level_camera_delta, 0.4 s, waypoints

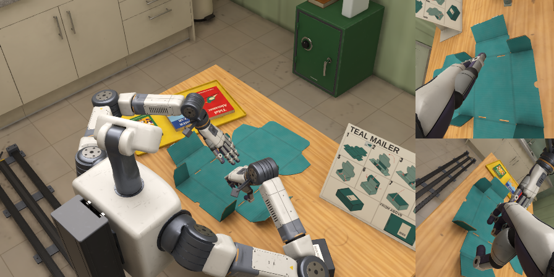R 25 1324 1149, 6 100 7, -65 -1 76, 29, tips 16 16 107, 16 78 108, 6 43 75, -10 40 66, -21 39 59. L -81 1340 1355, -26 96 9, -92 -27 28, 29, tips 57 -104 74, 26 -141 100, 4 -153 102, -18 -145 98, -40 -121 88. Base. Camera 1500, -4 68 73, 100 6 0

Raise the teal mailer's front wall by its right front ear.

R500500500500500500537t499473516i499524517m500500500r500500500l500500500 L500500500500500500501t498500500i501498497m500499499r500500500l500498498 B500500500
